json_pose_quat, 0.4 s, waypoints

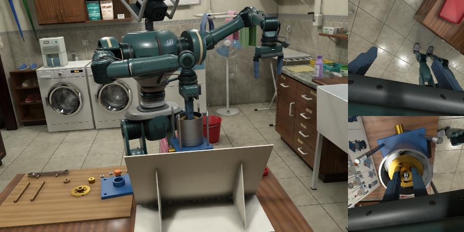R 481 -22 1081, 0 0 -100, -98 18 1, 23. L 395 406 1168, 0 0 -100, 0 -100 0, 110. Base. Camera 1488 -484 1463, -88 35 -33, 39 92 -6
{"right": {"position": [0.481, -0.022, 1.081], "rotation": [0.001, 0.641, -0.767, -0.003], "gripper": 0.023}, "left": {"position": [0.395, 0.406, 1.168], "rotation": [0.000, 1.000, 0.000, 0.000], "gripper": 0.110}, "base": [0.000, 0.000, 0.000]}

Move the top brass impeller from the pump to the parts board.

{"right": {"position": [0.480, -0.023, 1.124], "rotation": [0.000, 0.641, -0.767, -0.003], "gripper": 0.000}, "left": {"position": [0.395, 0.405, 1.168]}}
